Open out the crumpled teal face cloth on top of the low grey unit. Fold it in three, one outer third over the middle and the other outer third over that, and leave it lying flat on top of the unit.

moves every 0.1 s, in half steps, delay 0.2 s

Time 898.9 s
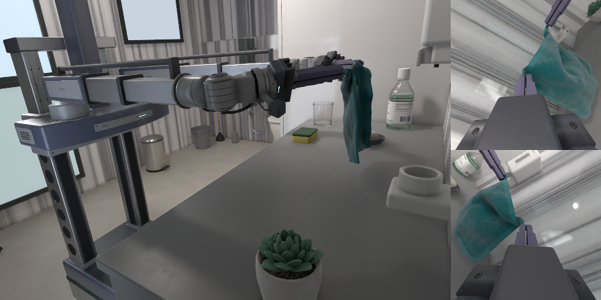C520 R560516404598493517503415447003e479520410 L586517442526495404448584481003e546520513

hold
hold
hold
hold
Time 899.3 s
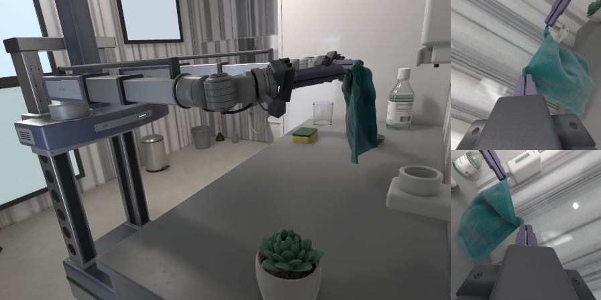C520 R560516404598493517503415447003e479520410 L586517442526495404448584481003e546520513

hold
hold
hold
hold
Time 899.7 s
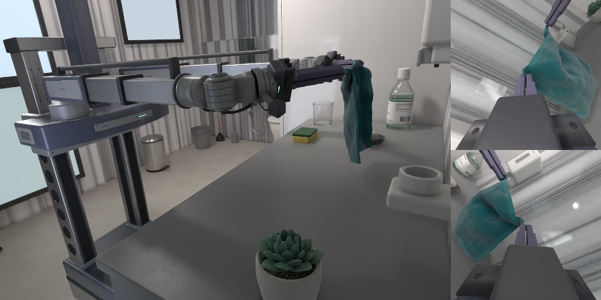C520 R560516404598493517503415447003e479520410 L586517442526495404448584481003e546520513

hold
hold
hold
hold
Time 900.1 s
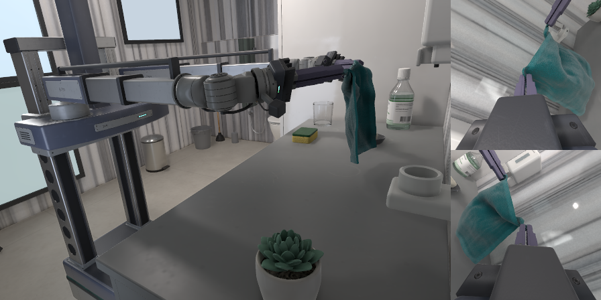C520 R560516404598493517503415447003e479520410 L586517442526495404448584481003e546520513

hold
R489508507517500508500 L489508507504500501500
R481522513538500519500 L481522513511500501500
R470536518559500528500 L470534520518500504500
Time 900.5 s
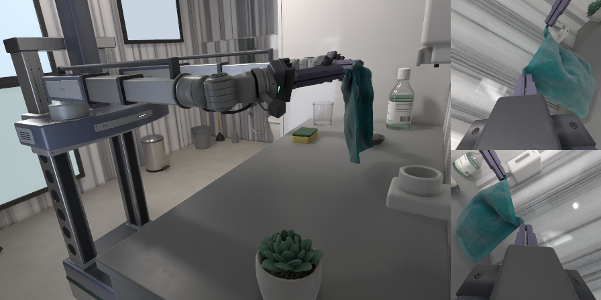C520 R559517405598494516505418443003e478520411 L585518442526496404448584482003e546520514

R464544522571502535500 L463546524522500505500
R461550525578506537500 L461552525524500506500
R461552525581508539500 L461552525524500506500
R461552525581512539500 L461552525524500506500
